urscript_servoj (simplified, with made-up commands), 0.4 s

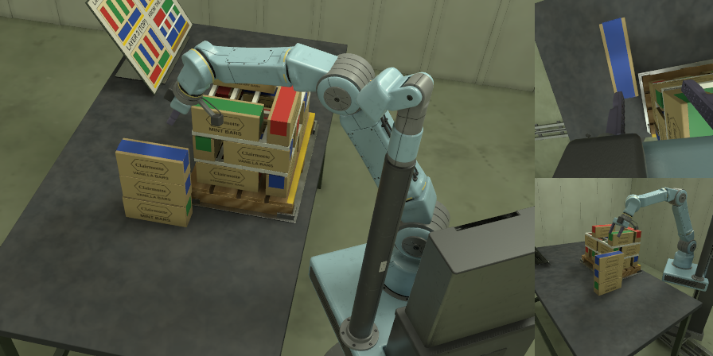R joints -52 27 -5 79 -5 56 -32, 460 482 1068, 23 39 -89, 87 -50 0, 72. Torso joints 438. Base. Camera -735 663 2072, 66 -24 -71, -31 -95 3
servoj([-0.9033, 0.4750, -0.0799, 1.3798, -0.0902, 0.9766, -0.5536])
rq_move(0)
set_torso([0.438])
set_base([0.000, 0.000, 0.0000])

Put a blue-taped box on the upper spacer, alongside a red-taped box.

servoj([-0.9847, 0.5334, -0.0821, 1.5107, 0.0069, 0.6845, -0.4274])
set_base([0.000, 0.000, -0.0001])
